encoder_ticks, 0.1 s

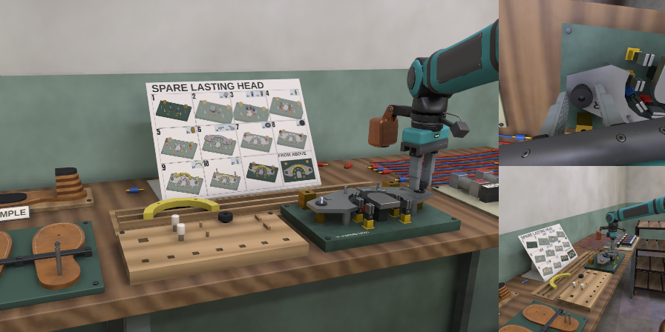R joints 76 9 95 0 76 -40, 221 -665 58, 0 0 -100, 59 81 0, 38. Base. Camera 348 403 379, 23 -93 -28, -97 -24 2
2917,2152,3130,2047,2910,1590,38,0,0,2048

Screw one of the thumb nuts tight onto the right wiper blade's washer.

2917,2152,3130,2045,2909,1227,38,0,0,2048
